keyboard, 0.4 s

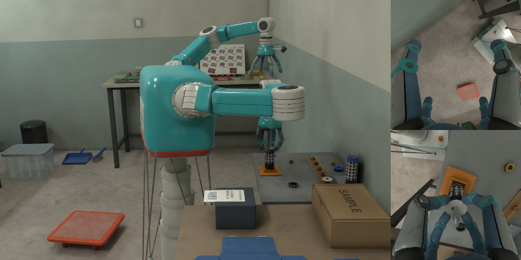R 253 488 1437, -1 100 -1, 88 0 -48, 30, tips 0 -22 123, 22 0 123, 0 22 123, -21 0 123. L 323 288 1961, 0 100 0, 19 0 -98, 126, tips 0 73 123, 73 0 123, 0 -73 123, -73 0 123. Base. Camera 583, -1 28 96, 100 4 0

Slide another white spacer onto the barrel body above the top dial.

R> f7 x15
